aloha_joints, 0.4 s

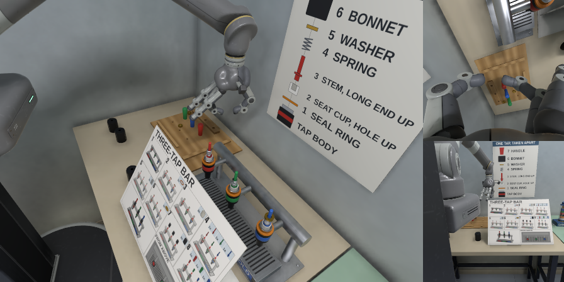R joints -25 55 -30 72 -133 -71 15, 729 87 228, 0 -1 -100, -100 5 0, 32, tips 0 -29 158, 30 125 157, 0 26 160, -30 124 157. Torso joints 887. Camera 473 -584 703, 22 73 -65, 97 -24 6
[-0.435, 0.953, -0.525, 1.261, -2.320, -1.239, 0.254, 0.21, 0.000, -0.029, 0.158, 0.030, 0.125, 0.157, 0.000, 0.026, 0.160, -0.030, 0.124, 0.157, 0.887]

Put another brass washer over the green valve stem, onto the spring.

[-0.584, 1.043, -0.568, 1.226, -2.239, -1.214, 0.717, 0.21, 0.000, -0.029, 0.158, 0.030, 0.124, 0.157, 0.000, 0.026, 0.160, -0.030, 0.124, 0.158, 0.887]
